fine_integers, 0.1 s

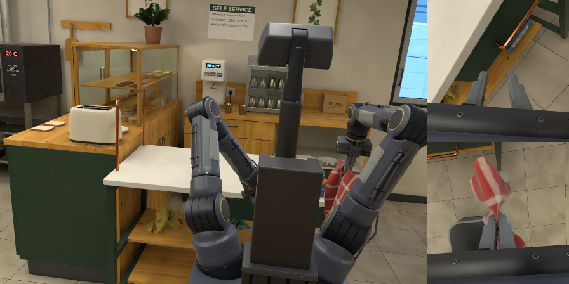R 389 -263 1025, 26 0 -97, -2 -100 0, 3. L 512 59 804, 69 -9 -72, -65 -51 -56, 30. Base. Camera -951 80 1452, 96 11 -27, 13 -99 6
38886,-26348,102529,31130,-279,4149,349,51203,5887,80444,-22916,13578,-9945,3039,0,0,0

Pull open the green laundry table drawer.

38680,-28392,102753,31113,-304,4146,499,52640,3537,78746,-21400,15099,-9920,3039,5,7,-6
